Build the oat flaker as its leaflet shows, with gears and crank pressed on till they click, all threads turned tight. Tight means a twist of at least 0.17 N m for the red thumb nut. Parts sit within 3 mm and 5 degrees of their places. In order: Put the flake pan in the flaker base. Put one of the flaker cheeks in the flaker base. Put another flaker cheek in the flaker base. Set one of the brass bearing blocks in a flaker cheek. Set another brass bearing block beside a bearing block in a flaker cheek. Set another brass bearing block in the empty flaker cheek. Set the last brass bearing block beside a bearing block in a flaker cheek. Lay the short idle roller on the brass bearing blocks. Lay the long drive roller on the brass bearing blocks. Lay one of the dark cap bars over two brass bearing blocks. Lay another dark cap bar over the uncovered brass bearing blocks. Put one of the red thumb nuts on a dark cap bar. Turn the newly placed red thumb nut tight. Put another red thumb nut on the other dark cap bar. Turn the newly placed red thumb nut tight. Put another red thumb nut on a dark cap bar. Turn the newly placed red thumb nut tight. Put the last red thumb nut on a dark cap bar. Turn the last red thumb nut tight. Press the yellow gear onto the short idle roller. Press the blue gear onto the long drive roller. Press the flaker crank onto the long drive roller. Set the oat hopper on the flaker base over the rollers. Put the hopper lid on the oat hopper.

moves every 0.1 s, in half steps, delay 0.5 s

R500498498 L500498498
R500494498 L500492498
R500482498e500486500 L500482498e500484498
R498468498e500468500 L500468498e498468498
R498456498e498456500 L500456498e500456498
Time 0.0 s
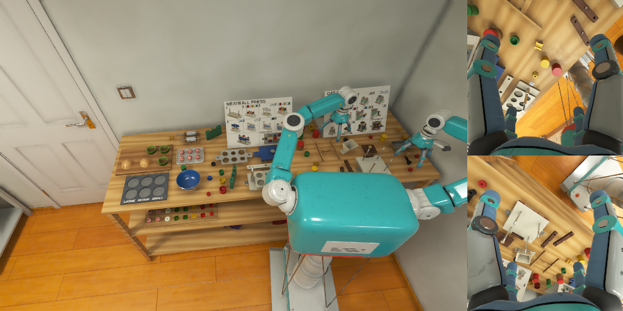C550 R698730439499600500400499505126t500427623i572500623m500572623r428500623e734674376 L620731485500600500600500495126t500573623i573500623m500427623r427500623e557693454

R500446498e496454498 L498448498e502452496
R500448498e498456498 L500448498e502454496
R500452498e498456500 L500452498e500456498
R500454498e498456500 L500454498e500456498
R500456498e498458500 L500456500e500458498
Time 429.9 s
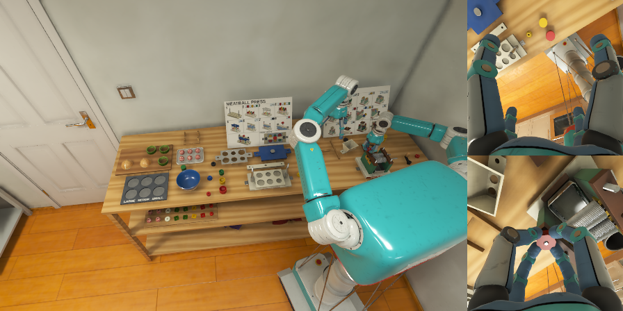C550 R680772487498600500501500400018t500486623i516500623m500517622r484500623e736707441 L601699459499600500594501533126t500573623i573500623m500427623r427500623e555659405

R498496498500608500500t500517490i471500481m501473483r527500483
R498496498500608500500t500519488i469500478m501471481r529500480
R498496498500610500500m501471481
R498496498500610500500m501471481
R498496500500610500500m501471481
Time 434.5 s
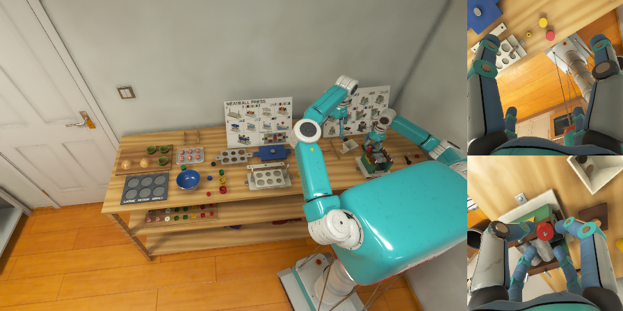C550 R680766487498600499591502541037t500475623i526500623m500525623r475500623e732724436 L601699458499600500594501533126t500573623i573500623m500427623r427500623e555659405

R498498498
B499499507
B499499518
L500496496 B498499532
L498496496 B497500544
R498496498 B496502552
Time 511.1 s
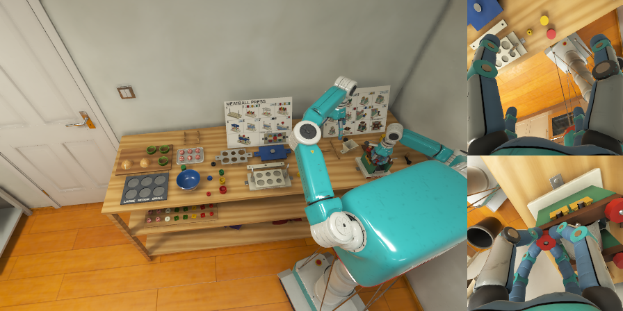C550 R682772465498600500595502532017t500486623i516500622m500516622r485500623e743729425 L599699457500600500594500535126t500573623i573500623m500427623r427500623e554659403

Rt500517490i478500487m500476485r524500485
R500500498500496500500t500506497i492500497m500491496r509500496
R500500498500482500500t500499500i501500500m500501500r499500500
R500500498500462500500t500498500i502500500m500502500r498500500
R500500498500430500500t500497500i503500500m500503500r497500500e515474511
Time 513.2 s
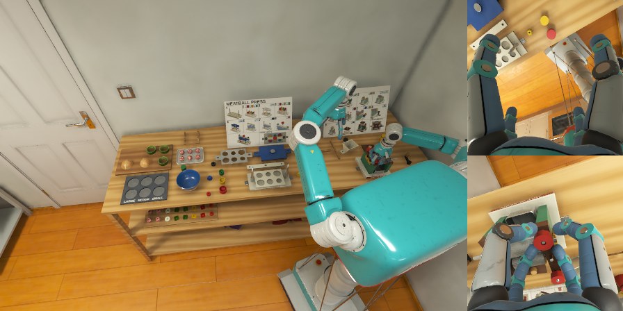C550 R682772465498600500434499575031t500478623i522500623m500522623r478500623e747715431 L599699457500600500593500535126t500573623i573500623m500427623r427500623e554659403

R500498498502382500500
R500498498500382500500
R500498498500384500500
R500496500502384502500
R502496498502382502500
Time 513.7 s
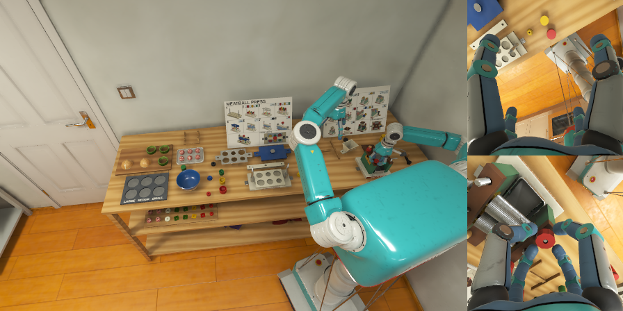C550 R683771465498600499403498475031t500478623i522500623m500522623r478500623e748710432 L599699457500600500593500535126t500573623i573500623m500427623r427500623e554659403

R500496498502382500500
R500498498502384500500
R500498500502384500500
R500496500502390502500
R502498498500430500500
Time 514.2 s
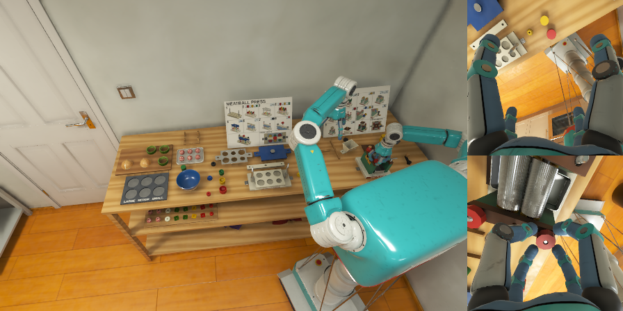C550 R683772465498600499479499402031t500478623i522500623m500522623r478500623e748706434 L599699457500600500593500535126t500573623i573500623m500427623r427500623e554659403

hold
hold
hold
Rt500505500i496500500m500495500r505500500
hold
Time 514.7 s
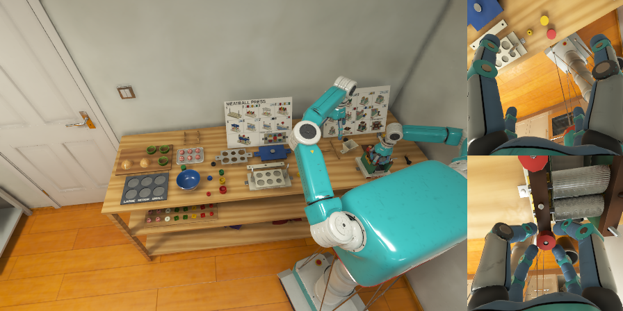C550 R682772465498600499576501435031t500478623i522500623m500522623r478500623e748702435 L599699457500600500593500535126t500573623i573500623m500427623r427500623e554659403

Rt500505500r505500500
R500496498500502500500t500505500i496500500m500495500r505500500
R500496498500512500500t500505500i496500500m500499500r501500500
R500498498500528500500t500500499
R500498498500562500500t500505498i495500498m500492497r507500497
R502498498500594500500t500512493i484500491m500480490r519500490
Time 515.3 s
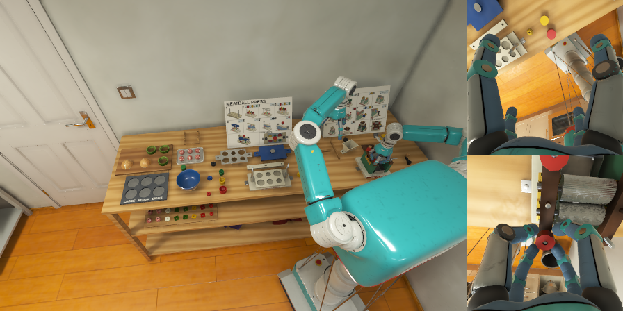C550 R683772465498600499583501444026t500481623i520500623m500520623r480500623e748702435 L599699457500600500593500535126t500573623i573500623m500427623r427500623e554659403

R502498498500608500500t500517491i478500487m500475486r524500486
R500496498498610500500r522500487
R500496498498610500500m500478487
R500496498500612500500m500477486
R500496498500612500500t500516491i479500487r522500487
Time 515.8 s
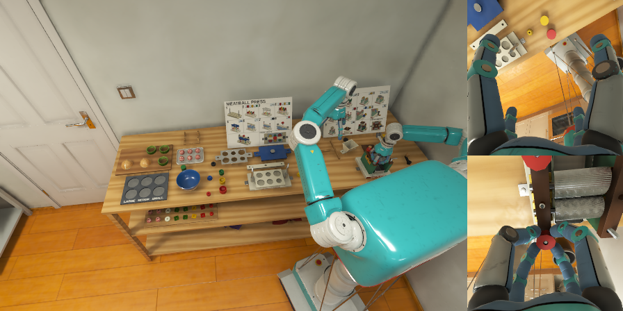C550 R682772465498600499566501425022t500484623i517500623m500518624r483500623e748703435 L599700457500600500593500535126t500573623i573500623m500427623r427500623e554659403

R500496498498612500500i478500487m500476486
R500496498498612500500t500517490i476500485m500475484r524500485
R500496498498612498500t500519488i474500483m500472481r527500482
R498496498498610498500t500520487i472500481m500471480r528500481
R498496498500610500500t500521487
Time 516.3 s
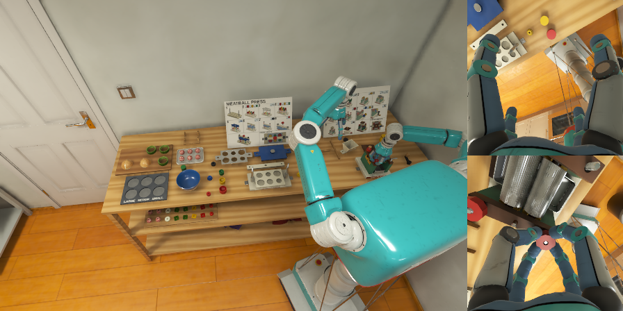C550 R683772465498600499470499405018t500485623i516500622m500516623r485500622e748706433 L599699457500600500593500535126t500573623i573500623m500427623r427500623e554659403

R498496498500612500500m500471480
R498496498498612500500
R498496498498612500500
R498496498500612500500
R498496498500610500500
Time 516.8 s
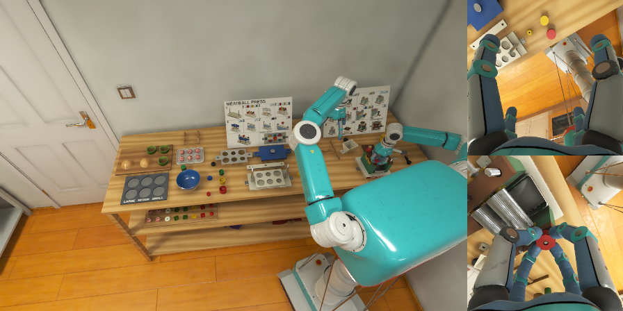C550 R683772465498600499402498479017t500486622i516500622m500516623r485500622e748710432 L599699457499600500593500535126t500573623i573500623m500427623r427500623e554659403

R498496500498610500500
R498496500498612500500
R498496500500612500500
R500496500500612498500
R500496500500612498500
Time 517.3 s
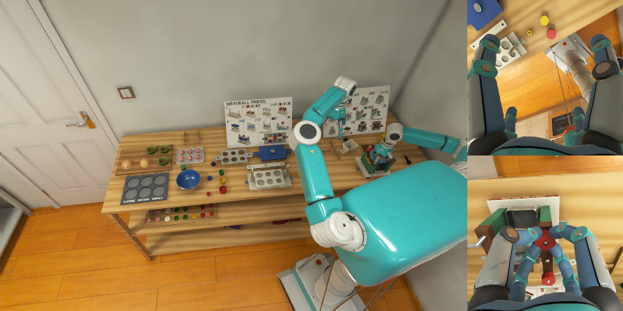C550 R683772465498600499433499574017t500486622i516500622m500516623r485500622e747715430 L599699457499600500593500535126t500573623i573500623m500427623r427500623e554659403

R500496500500612500500
R500496500500612500500
R500498498498610500500e491522491
R502498498498610500500
R502496498500612498500
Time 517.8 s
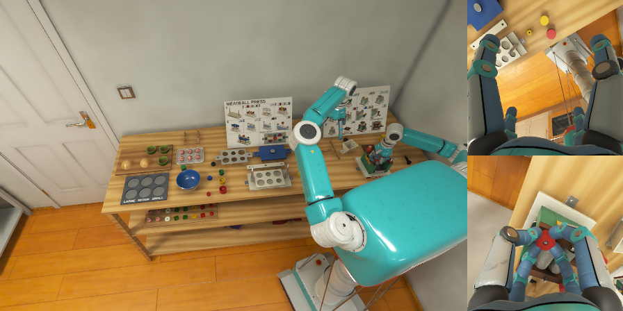C550 R683772465498600499531501595017t500486622i516500622m500516623r485500622e746722428 L599699457499600500593500535126t500573623i573500623m500427623r427500623e554659403

R502496498500604498500
R502498498500564500500
R502496496500524500500
hold
hold
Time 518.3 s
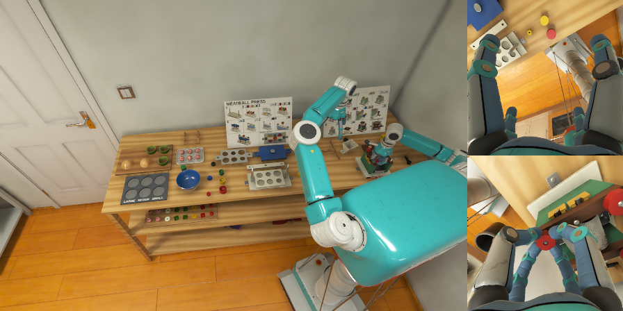C550 R682772465497600499598503521017t500486622i516500622m500516622r485500622e743729425 L599699457500600500593500535126t500573623i573500623m500427623r427500623e554659403

Rt500516491i478500487m501477486r522500487
R502496496500494500500t500506497i492500496m500491496r508500496
R502498498500480500500t500499500i501500500m500501500r499500500
R502498498500462500500t500498500i502500500m500502500r498500500
R502498498500430500500t500497500i503500500m500503500r497500500
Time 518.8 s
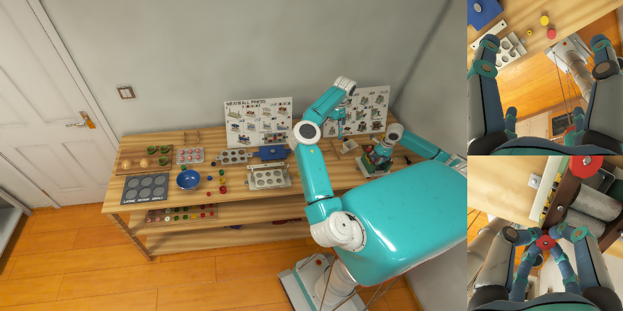C550 R682772465498600500596502471017t500486622i516500622m500516622r485500622e741733423 L599700457500600500593500535126t500573623i573500623m500427623r427500623e554659403

R502498498500402500500t500496500i503500500m500504500r496500500
R500498498502392502500t500495500i505500500m500504500r495500500
R500496498502390502500t500495499i505500500
R500496498500388502500t500497500i502500500m500502500
R500496500500388502500t500499500
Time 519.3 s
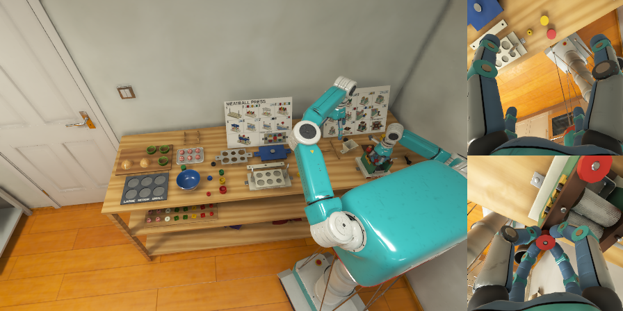C550 R682772465498600499599502485021t500483623i518500622m500518623r483500623e742732424 L599699457500600500593500535126t500573623i573500623m500427623r427500623e554659403

R500496500502390502500
R500498498502390502500
R500498498502388500500
R500496498502388500500
R500496500500390500500
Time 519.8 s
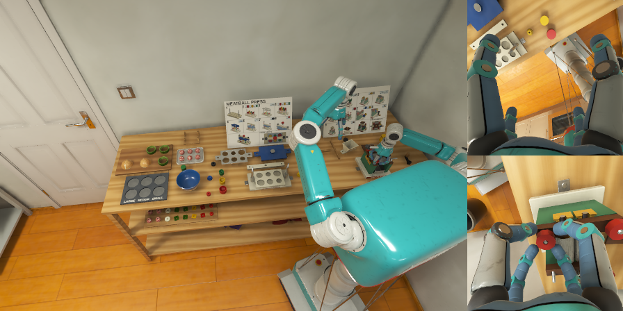C550 R683772465498600499567502574032t500477623i523500622m500522623r478500623e745724427 L599699457500600500593500535126t500573623i573500623m500427623r427500623e554659403

R502498498500390500500
R502496500502388502500
R502496498502388502500
R500498498500388500500
R500498498500388500500
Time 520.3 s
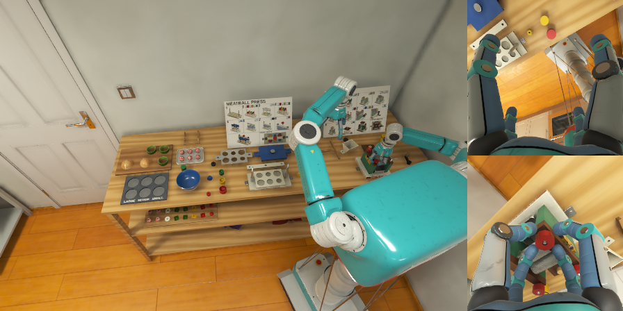C550 R682772465498600500469500595032t500477623i522500622m500522623r478500623e747717430 L599699457500600500593500535126t500573623i573500623m500427623r427500623e554659403

R500498500502390502500
R502496498502390502500
R502496498502388500500
R500498498502388500500
R500498500500390500500
